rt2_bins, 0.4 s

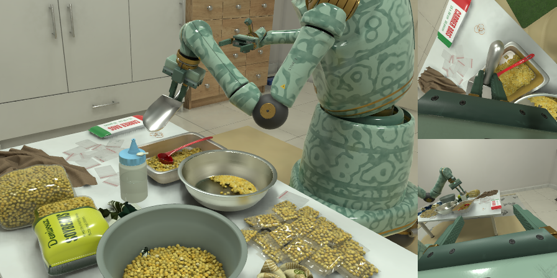R 470 -428 243, 59 80 -7, 81 -59 2, 110. L 603 175 187, 30 -17 -94, -91 23 -34, 17. Camera 393 1298 559, 9 -91 -40, -99 -11 3

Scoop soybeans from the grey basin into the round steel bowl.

0 128 128 128 128 128 128 0 119 187 159 97 134 176 255
